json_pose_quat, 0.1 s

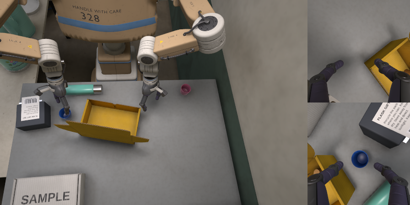R 372 -232 94, 40 -10 -91, -77 -58 -28, 69, tips 0 -43 146, 0 42 147. L 386 174 123, 32 8 -94, 67 -73 17, 70, tips 0 44 146, 0 -43 147. Base. Camera 690 76 960, -34 12 -93, 8 99 10
{"right": {"position": [0.372, -0.232, 0.094], "rotation": [0.051, -0.864, 0.456, -0.206], "gripper": 0.069, "thumb": [0.000, -0.043, 0.146], "index": [0.000, 0.042, 0.147]}, "left": {"position": [0.386, 0.174, 0.123], "rotation": [0.024, 0.914, 0.369, 0.165], "gripper": 0.070, "thumb": [0.000, 0.044, 0.146], "index": [0.000, -0.043, 0.147]}, "base": [0.000, 0.000, 0.000]}

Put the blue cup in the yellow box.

{"right": {"index": [0.000, 0.043, 0.147]}, "left": {"position": [0.359, 0.221, 0.116], "rotation": [-0.030, 0.856, 0.498, 0.135]}}
